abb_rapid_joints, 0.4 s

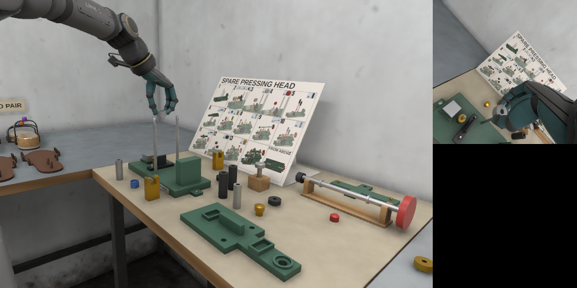R joints -54 41 -25 61 -7 51 42, 555 332 1002, 0 0 -100, 100 0 0, 18, tips 14 24 104, 18 55 104, 3 54 105. Torso joints 511. Base. Camera 164 -355 1117, 63 73 -25, 76 -65 3
MoveAbsJ [-53.6,41.4,-25.4,61.0,-7.4,50.7,41.7], vmax, fine, tool0;
g_MoveTo 18.4;
Set_thumb [13.9,23.6,104.3];
Set_index [17.9,54.8,104.5];
Set_middle [3.0,54.3,105.0];
Set_torso [510.6];
Set_base [0.0,0.0,0.0];

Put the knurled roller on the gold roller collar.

MoveAbsJ [-56.4,50.6,-25.6,63.0,-8.3,41.5,49.3], vmax, fine, tool0;
g_MoveTo 3.4;
Set_thumb [13.2,31.0,103.2];
Set_index [18.0,52.6,104.3];
Set_middle [3.4,49.8,103.5];
